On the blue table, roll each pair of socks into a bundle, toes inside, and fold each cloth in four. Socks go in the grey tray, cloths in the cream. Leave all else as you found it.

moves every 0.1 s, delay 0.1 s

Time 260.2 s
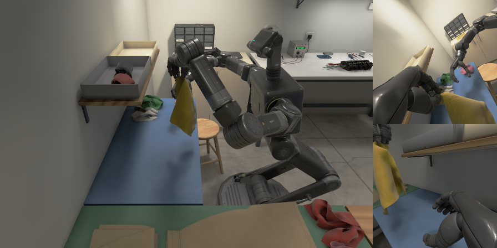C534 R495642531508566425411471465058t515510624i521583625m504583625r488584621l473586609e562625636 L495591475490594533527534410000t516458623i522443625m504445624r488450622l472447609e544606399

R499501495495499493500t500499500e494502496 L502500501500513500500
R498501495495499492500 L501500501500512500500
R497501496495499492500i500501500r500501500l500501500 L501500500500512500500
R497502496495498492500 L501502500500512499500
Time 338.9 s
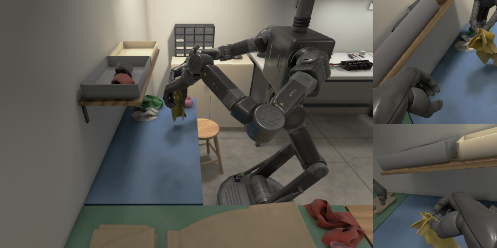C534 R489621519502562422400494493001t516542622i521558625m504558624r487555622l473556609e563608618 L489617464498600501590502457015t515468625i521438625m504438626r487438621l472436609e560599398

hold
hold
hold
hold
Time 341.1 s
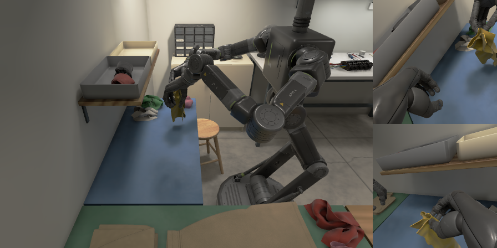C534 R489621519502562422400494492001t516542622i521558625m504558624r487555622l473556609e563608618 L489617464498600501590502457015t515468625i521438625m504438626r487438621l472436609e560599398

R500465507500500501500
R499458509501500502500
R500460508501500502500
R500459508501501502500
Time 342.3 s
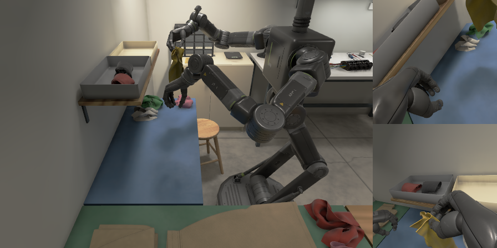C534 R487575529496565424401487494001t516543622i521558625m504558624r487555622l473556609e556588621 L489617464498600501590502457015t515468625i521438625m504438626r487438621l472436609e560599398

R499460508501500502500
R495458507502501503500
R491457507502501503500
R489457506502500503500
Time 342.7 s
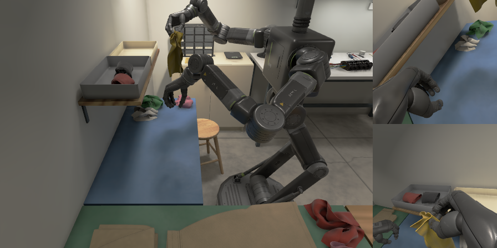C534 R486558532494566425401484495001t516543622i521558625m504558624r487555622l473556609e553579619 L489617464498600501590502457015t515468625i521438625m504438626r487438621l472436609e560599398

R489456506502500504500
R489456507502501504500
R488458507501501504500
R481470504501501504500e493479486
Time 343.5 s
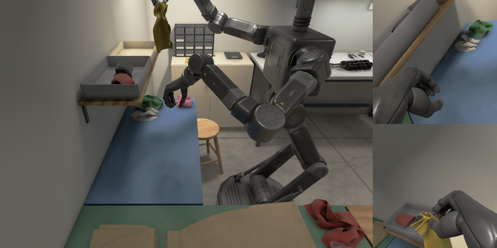C534 R469530537486567428403475495001t516543622i521558625m504558624r487555622l473556609e544561605 L489617464498600501590502457015t515468625i521438625m504438626r487438621l472436609e560599398

R471499500
R472502500500502501500
R472502500
R472501500499501502500
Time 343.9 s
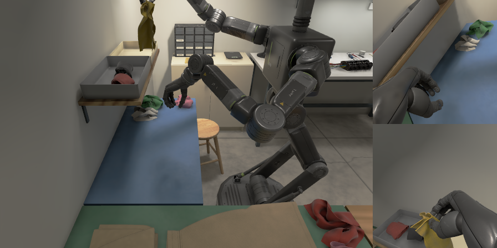C534 R455529536483567428404472497001t516543622i521558625m504558624r487555622l473556609e540557596 L489617464498600501590502457015t515468625i521438625m504438626r487438621l472436609e560599398

R472501500
R474501500500502501500
R477500500
R483504500
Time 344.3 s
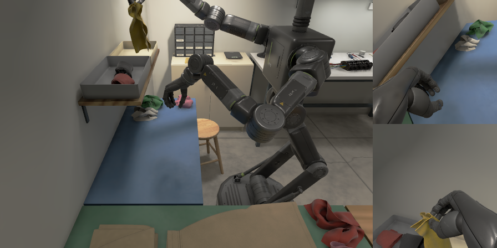C534 R443530536482566428404471498001t516543622i521558625m504558624r487555622l473556609e538552584 L489617464498600501590502457015t515468625i521438625m504438626r487438621l472436609e560599398

R492512500500501500500
R497518501500501499500
R498520503500501498500
R499515502
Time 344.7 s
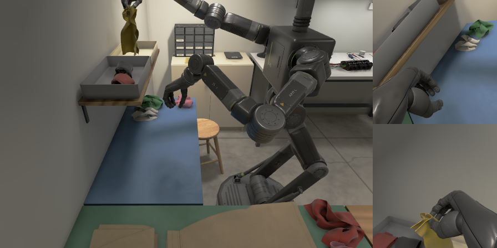C534 R437535536481567428404472499001t516543622i521558625m504558624r487555622l473556609e537550578 L489617463498600501590502457015t515468625i521438625m504438626r487438621l472436609e560599398

R501508501500500499500
hold
R503498500
hold
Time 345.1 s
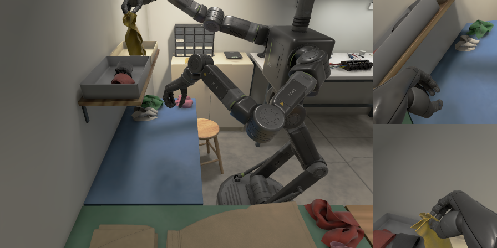C534 R436540536482567428404473500001t516543622i521558625m504558624r487555622l473556609e536553580 L489617464498600501590502457015t515468625i521438625m504438626r487438621l472436609e560599398

hold
hold
hold
hold
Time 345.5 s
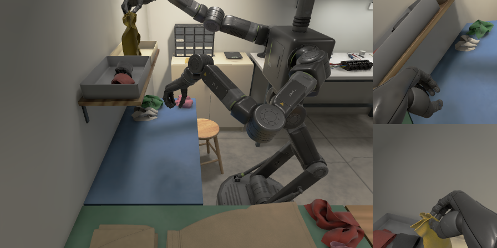C534 R436540536482567428404473500001t516543622i521558625m504558624r487555622l473556609e536553580 L489617464498600501590502457015t515468625i521438625m504438626r487438621l472436609e560599398

hold
hold
R502499501
hold
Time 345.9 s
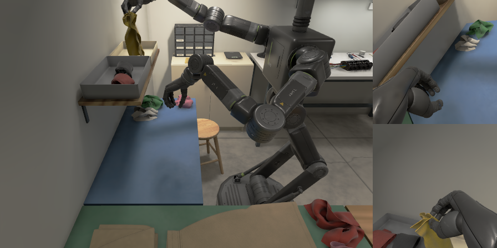C534 R436540536482567428404473500001t516543622i521558625m504558624r487555622l473556609e536553580 L489617464498600501590502457015t515468625i521438625m504438626r487438621l472436609e560599398

hold
hold
hold
hold
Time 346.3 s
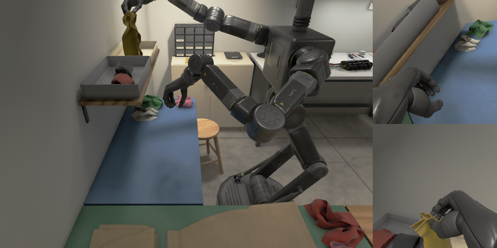C534 R436540536482567428404473500001t516543622i521558625m504558624r487555622l473556609e536553579 L489617464498600501590502457015t515468625i521438625m504438626r487438621l472436609e560599398

hold
hold
hold
hold
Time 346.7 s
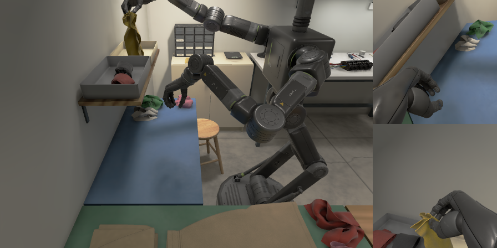C534 R436540536482567428404473500001t516543622i521558625m504558624r487555622l473556609e536553579 L489617464498600501590502457015t515468625i521438625m504438626r487438621l472436609e560599398

hold
hold
hold
hold
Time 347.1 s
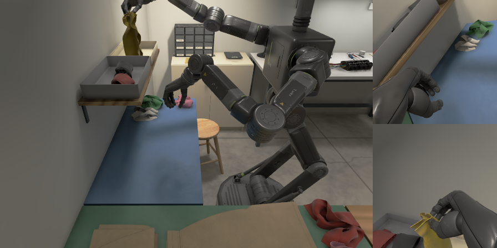C534 R436540536482567428404473500001t516543622i521558625m504558624r487555622l473556609e536553579 L489617464498600501590502457015t515468625i521438625m504438626r487438621l472436609e560599398

hold
hold
hold
hold
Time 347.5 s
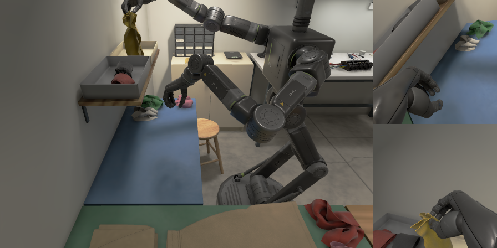C534 R436540536482567428404473500001t516543622i521558625m504558624r487555622l473556609e536553579 L489617464498600501590502457015t515468625i521438625m504438626r487438621l472436609e560599398

hold
hold
R503501496
R504503492
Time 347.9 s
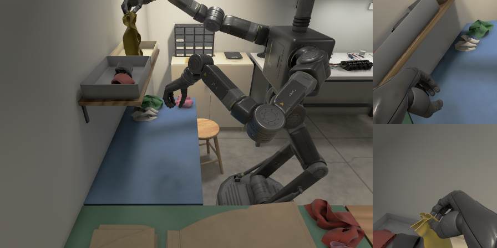C534 R436540536482567428404473500001t516543622i521558625m504558624r487555622l473556609e536553579 L489617464498600501590502457015t515468625i521438625m504438626r487438621l472436609e560599398

R504504490500500499500
R505504490
R505505489500500499500
R504505492500500499500
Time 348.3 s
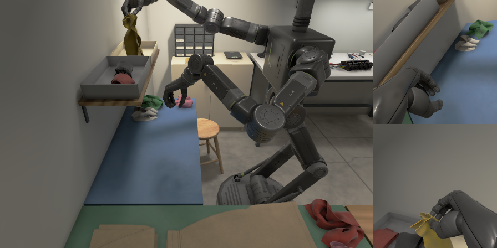C534 R437542532482567428403474499001t516543622i521558625m504558624r487555622l473556609e536556580 L489617464498600501590502457015t515468625i521438625m504438626r487438621l472436609e560599398

R503506498500500499500
R502509504500500498500
R501510508
R501510510499500498500
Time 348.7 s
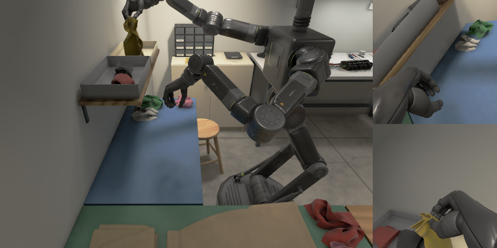C534 R437545530484568428403476500001t516543622i521558625m504558624r487555622l473556609e535559581 L489617464498600501590502457015t515468625i521438625m504438626r487438621l472436609e560599398

R501511514500500498500
R502512518500500498500
R502511520500500498500e503504511
R501512521
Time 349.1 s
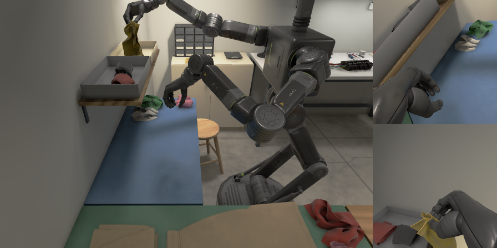C534 R437550536486568428402479500001t516543622i521558625m504558624r487555622l473556609e535562584 L489617464498600501590502457015t515468625i521438625m504438626r487438621l472436609e560599398

R501511520500500499500
R501512519500500498500
R501513518500500498500
R501514517501500498500
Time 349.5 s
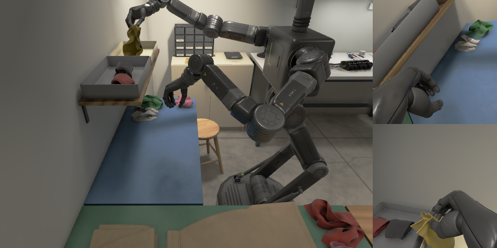C534 R437556544487568428402482500001t516543622i521558625m504558624r487555622l473556609e536564589 L489617464498600501590502457015t515468625i521438625m504438626r487438621l472436609e560599398

R501514517
R501514517502500499500
R501515517502500498500
R501514516m501498500
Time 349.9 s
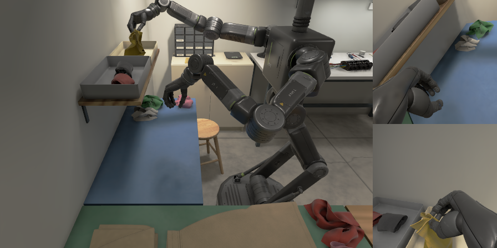C534 R437563552489570429401484500001t516543622i521558625m504558624r487555622l473556609e537567592 L489617464498600501590502457015t515468625i521438625m504438626r487438621l472436609e560599398

R501515517501500499500
R501514517502500498500
R501514516i500493498m500498499
R501512515501501499500
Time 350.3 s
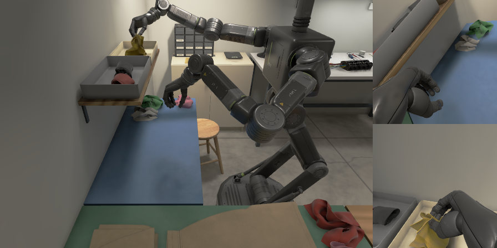C534 R436570559491572431401487499001t516542622i521558625m504558625r487555622l473556609e538568594 L489617464498600501590502457015t515468625i521438625m504438626r487438621l472436609e560599398

R502508510r500499500
Rt500508497m500498499l500499500
hold
hold
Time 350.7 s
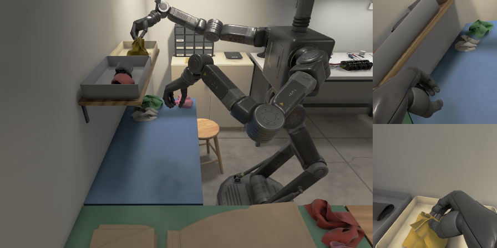C534 R436573564491572432401488500001t516542622i521558625m504558624r487555622l473556609e538570595 L489617464498600501590502457015t515468625i521438625m504438626r487438621l472436609e560599398

hold
hold
R502499499
R503499499
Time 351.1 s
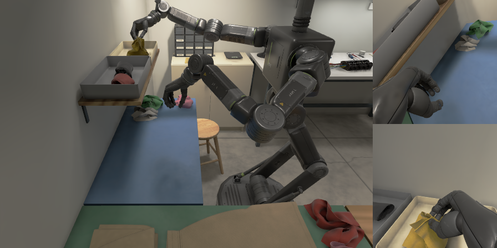C534 R436573563491572432401488500001t516542622i521558625m504558624r487554622l473555609e538570595 L489617464498600501590502457015t515468625i521438625m504438626r487438621l472436609e560599398

hold
hold
hold
R500502494503500499500
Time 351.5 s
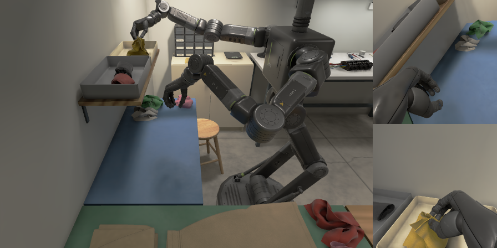C534 R437573563491572432401488500001t516542622i521558625m504558624r487554622l473555609e538570596 L489617464498600501590502457015t515468625i521438625m504438626r487438621l472436609e560599398

R499505488506500498500
R498506485507500498500
R499506486507501499500
R499506486507501499500
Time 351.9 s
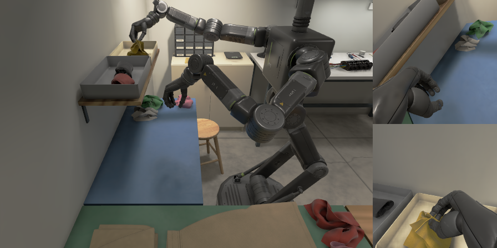C534 R436576559493578438400490499001t516542622i521558625m504558624r487554622l473555609e537569592 L489617464498600501590502457015t515468625i521438625m504438626r487438621l472436609e560599398

R499507487507501499500
R499507488507500499500
R499508490508500498500
R500509490508501498500
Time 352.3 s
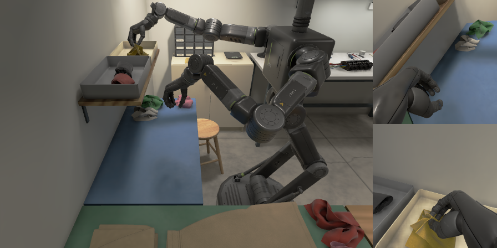C534 R434580554494584446400492499001t516542622i521558625m504558624r487554622l473555609e536568588 L489617464498600501590502457015t515468625i521438625m504438626r487438621l472436609e560599398

R500509490508501499500
R500509490508501499500
R500509490508500498500
R500509491508500498500
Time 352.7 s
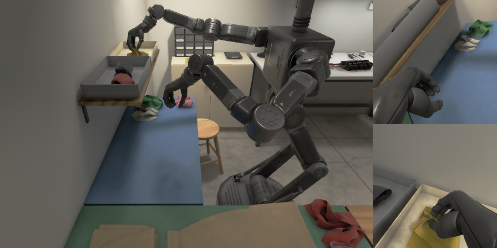C534 R434585550496590457400495500001t516542622i521558625m504558624r487554622l473555609e534567583 L489617464498600501590502457015t515468625i521438625m504438626r487438621l472436609e560599398

R500508491508500499500
R501505494505500500500
hold
hold
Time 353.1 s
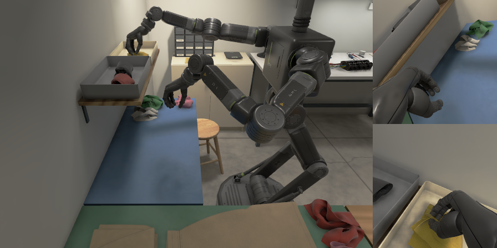C534 R433588546497594466400497499001t516542622i521558625m504558624r487554622l473555609e533565577 L489617463498600501590502457015t515468625i521438625m504438626r487438621l472436609e560599398

hold
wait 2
R502499501
R503499502
hold
